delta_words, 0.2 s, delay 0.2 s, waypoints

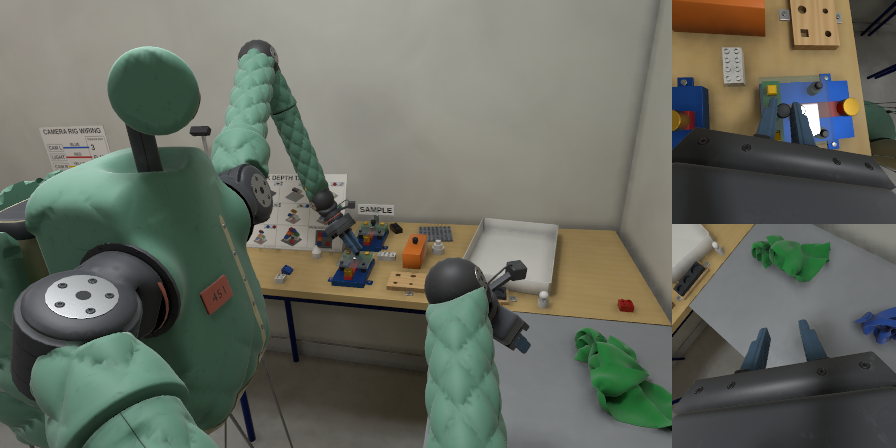R 262 514 643, 56 75 35, 52 0 -85, 41. L 12 694 1408, 52 79 -33, -54 0 -84, 18. Base. Camera 767, -3 39 92, 100 9 0

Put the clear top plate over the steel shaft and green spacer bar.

R right 0 tipaway 0 open 1 L right 0 tipaway 0 open 15 B500500500
